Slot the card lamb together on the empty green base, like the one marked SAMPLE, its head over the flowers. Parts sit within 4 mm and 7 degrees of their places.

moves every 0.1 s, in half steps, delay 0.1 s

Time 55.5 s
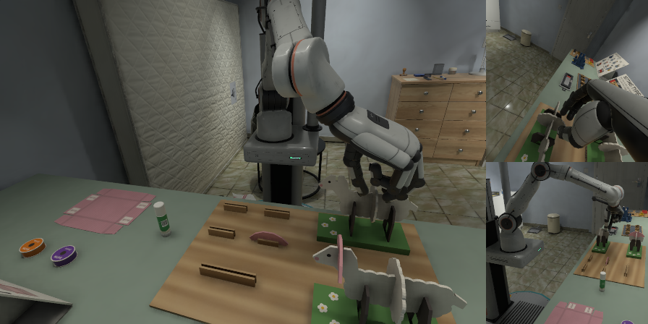C527 R561574358511599513592495461023t521544677i533589678m509588678r486557592l469556581e525482457

R422512511506548493500l501500503
R417520511506554493500
R418524512506554493500
R418526512506554493500
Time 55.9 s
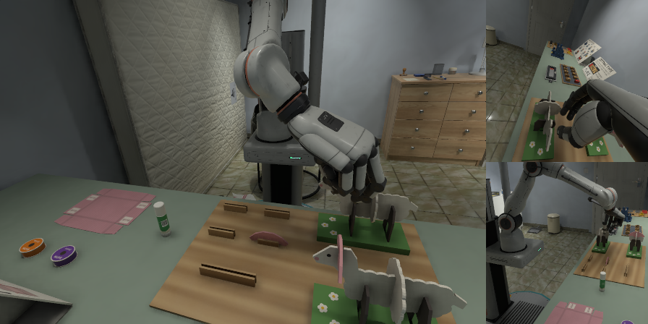C527 R545575359520597511573493432023t521544677i533589678m509588678r486557593l470555584e519476466

R418526512506554495500
R420526512506552495500
R420528512505554496500
R420528512505554496500
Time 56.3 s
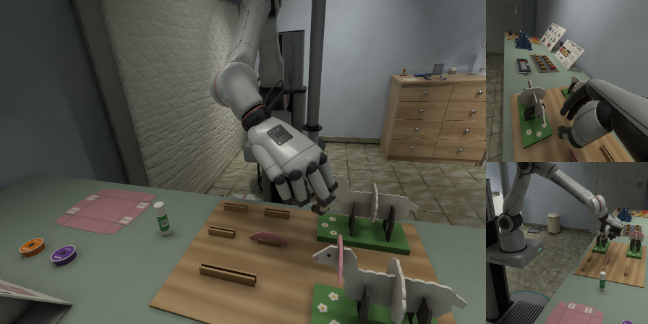C527 R528581361530595506540494408023t521544677i533589678m509588678r486557593l470556585e516473473

R421528513505554496500
R422528513505554496500
R427532513506552495500
R435534511506548495500
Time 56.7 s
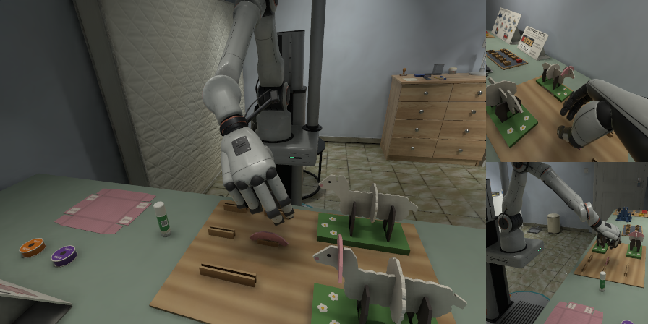C527 R511587363536593497500497400023t521544677i533589678m509588678r486557593l470556585e514471478

R445536509504538498500
R459534507503524501500
R477528503501512502500
R492518501
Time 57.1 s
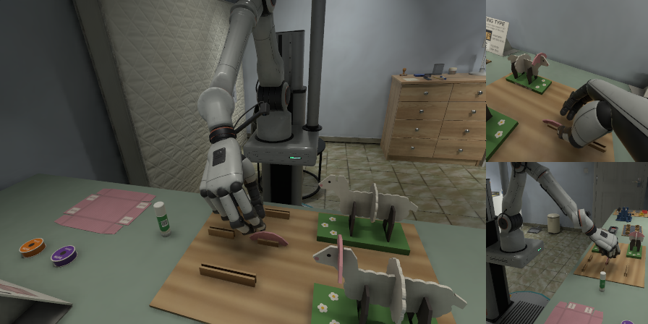C527 R499595364538592490472501404023t521544677i533589678m509588678r486557593l470556585e512472478

R499508503
R501500502501500502500
hold
hold
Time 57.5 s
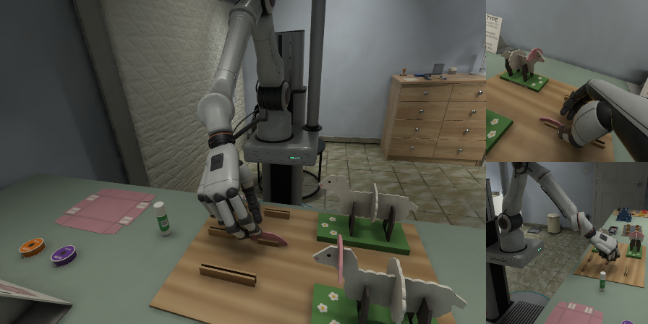C527 R498598364537592489470501405023t521544677i533589678m509588678r486557593l470556585e512472476

R500514500t500504500i500497500m500497500
R502530499t500505500i500496500m500496500
R503534501t500505500i500496500m500496500
R501524502t500505500i500496500m500496500
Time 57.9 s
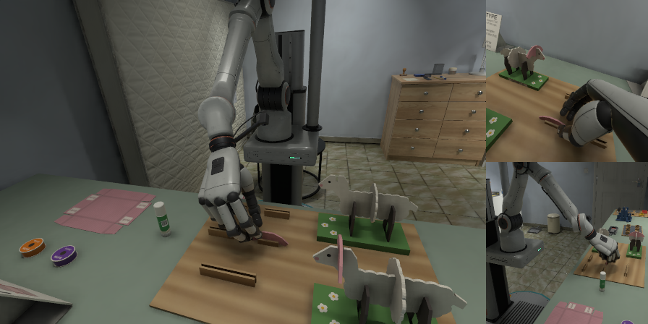C527 R498601364537592489470501405018t521547677i533587678m509586678r486557593l470556585e511473474

R499512503t500504500i500496500m500496500
Rt500504500i500496500m500495500
Rt500502500i500496500m500495500
Rt500499500i500496500m500495500
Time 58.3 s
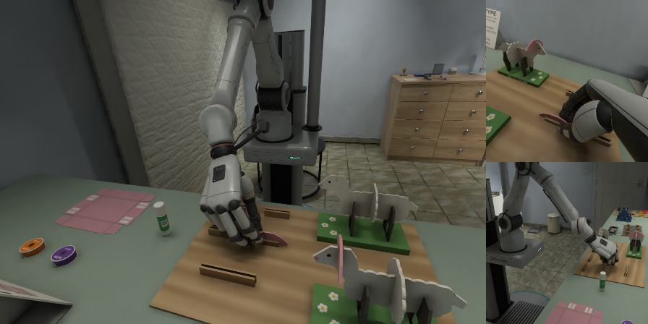C527 R498605364537592489470501405008t522552677i533582678m509581678r486557593l470556585e510474472

Ri500496500m500495500
Ri500495500m500496500
Ri500495500m501500500
Rt500510497i499497498m500496497r500500499l500500499
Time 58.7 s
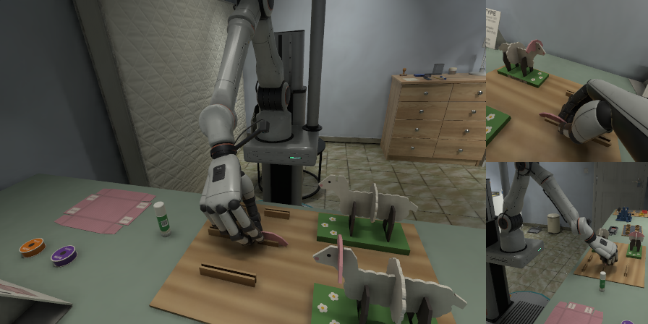C527 R498604364537592489470501405003t522551677i534577678m509575678r486557593l470556585e510474472

Rt501520493i498494496m499491495r500500496l500500496
Rt503528490i497490495m498488494l501500496
Rt503525491r500500496l501501496
Rt503523491i498488495m499488494r499500496l501501496
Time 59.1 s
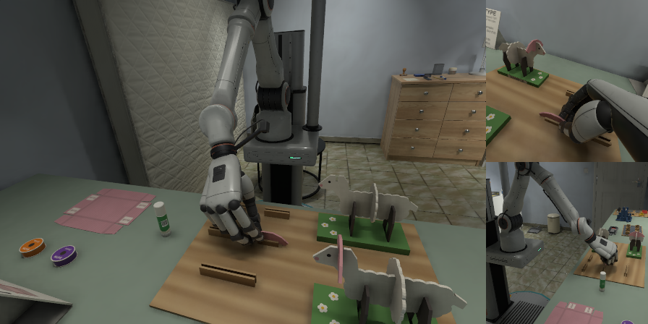C527 R498605364537592489470501405000t522555676i533575677m509575677r486557590l470556581e510474472

Rr499500496
Rr500501496l500501497
Rt502523491r500501496l500501497
hold
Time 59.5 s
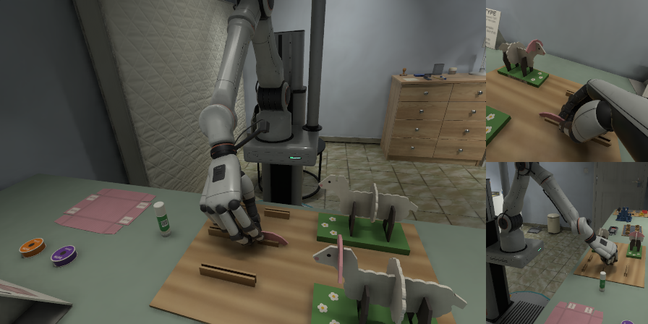C527 R498605364537592489470501405000t522556676i534575677m509575677r486557585l470557577e510474472

Rr500501497l500501497
hold
R503498501r499502498l500501498
hold
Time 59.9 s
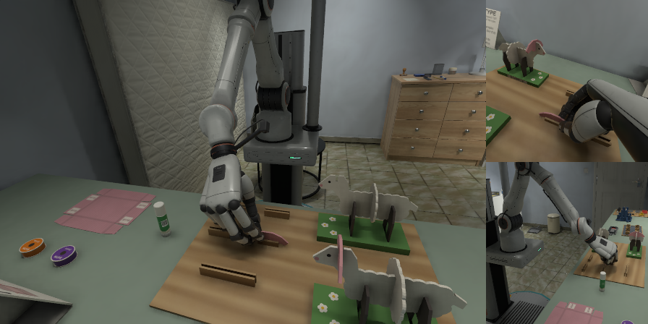C527 R498605364537592489470501405000t522556676i534575677m509575677r486558581l469558573e510474472

hold
Rr500502498
hold
R501496502
R501488502
R501472502498498501500
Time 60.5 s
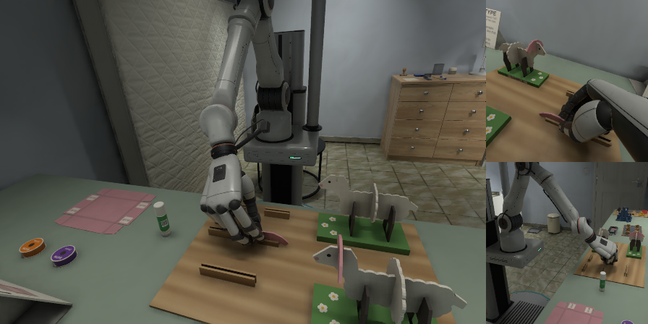C527 R498604364537592489470501405000t522556676i534575677m509575677r486561579l469559572e510474472

R501454502498494501500
R504440500500484500500
R513434499500466500500
R521434497499452498500
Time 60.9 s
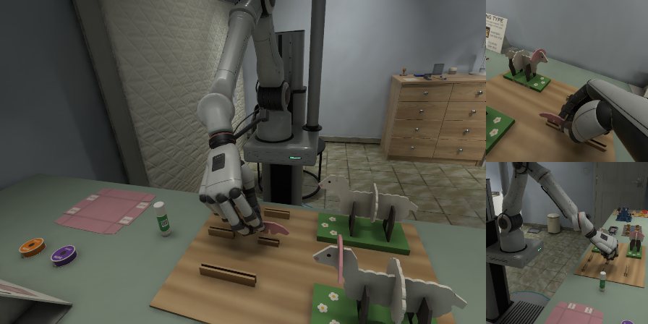C527 R499596364537592490475500403000t522556676i534575677m509575677r486561579l469559572e512472477

R530436498499446498500
R539442498499444498500
R549442496498442496500
R553448496500442496500
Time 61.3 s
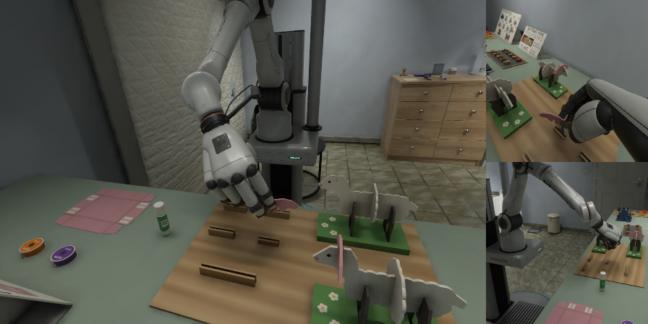C527 R506582364537593504513499401000t522556676i534575677m509575677r486561579l469559572e510473475

R557452496500442496500
R562458496501442497500
R564460496498442496500
R566462495500444496500
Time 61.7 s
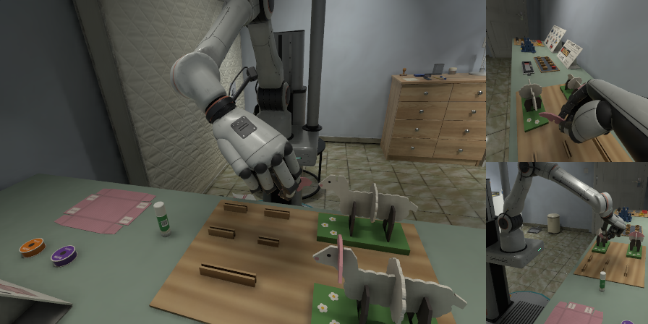C527 R517572363533593519553498415000t522556676i534575677m509575677r486561579l469559572e510477467

R568462496500444496500
R567466499500444496500
R567468499500446496500
R565476498501452497500
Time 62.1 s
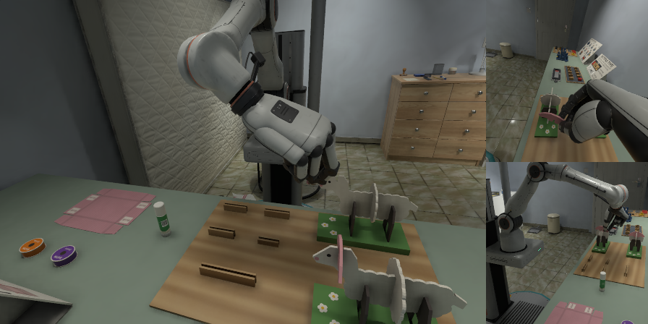C527 R531565363523593530583497444000t522556676i534575677m509575677r486561579l469559572e512484456

R559486500501462497500
R544498500501474497500
R525508502
R512510501
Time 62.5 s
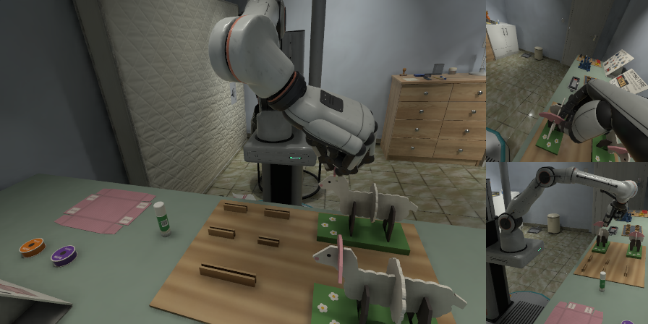C527 R543562363514593535595496470000t522556676i534575677m509575677r486561579l469559572e516491447

hold
hold
hold
hold
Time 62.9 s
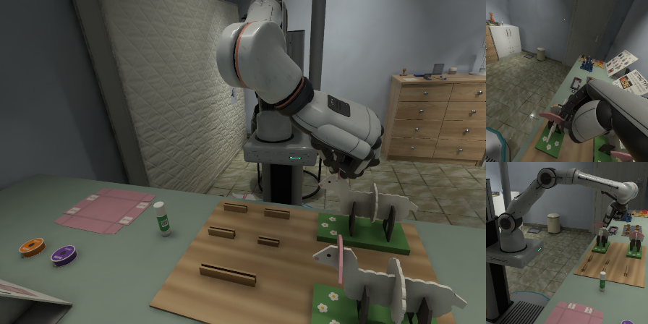C527 R544564363515592536596496471000t522556676i534575677m509575677r486561579l469559572e517491446

hold
R497498503
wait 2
R499498503500498500500
hold
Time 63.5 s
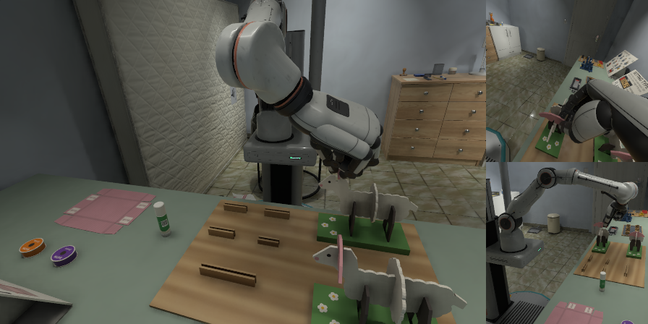C527 R544564363515592536596496471000t522556676i534575677m509575677r486561579l469559572e517491447

hold
R499500503498502501500
R497504503494502501500
R495506504492502501500
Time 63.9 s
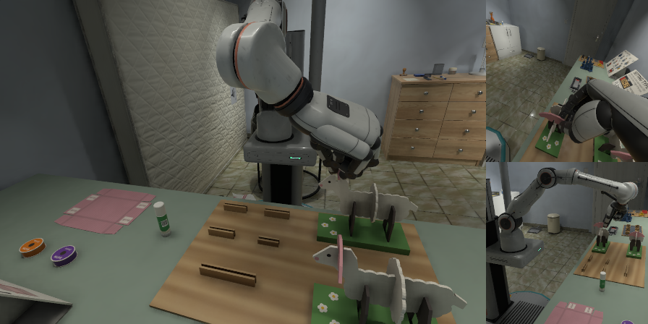C527 R544564363514593535596496471000t522556676i534575677m509575677r486561579l469559572e517491447

R495508504494502501500m499487493
R499510503
R499510503
R499510503
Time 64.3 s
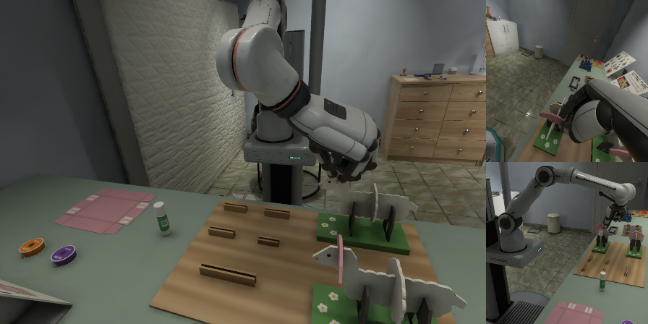C527 R544566363515594532595495470000t522556676i534575677m509575677r486561579l469559572e517489449

R499510503
R499510503
R499508503
R499508503
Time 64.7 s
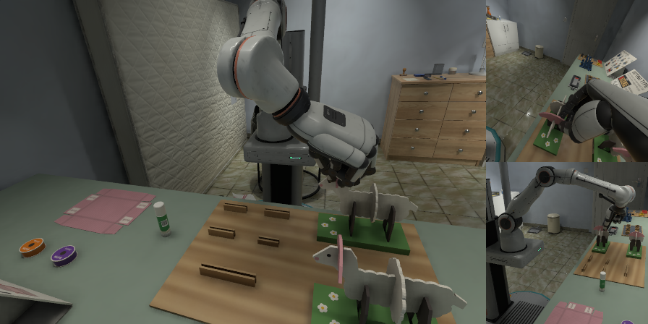C527 R544569363514594532595495470000t522556676i534575677m509575677r486561579l469559572e517490448

R499510503
R498510501
R498510501
R499508503
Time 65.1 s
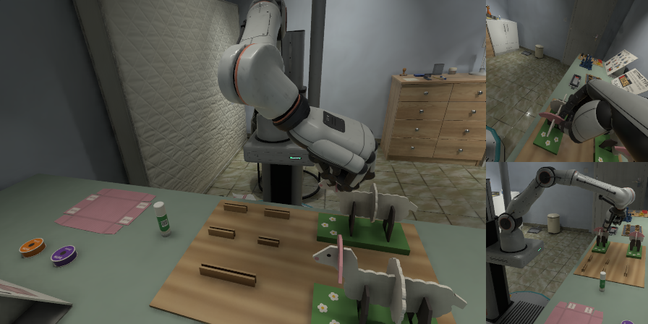C527 R544571363515594532595495470000t522556676i534575677m509575677r486561579l469559572e517490448

R499506503
R499502503
hold
hold
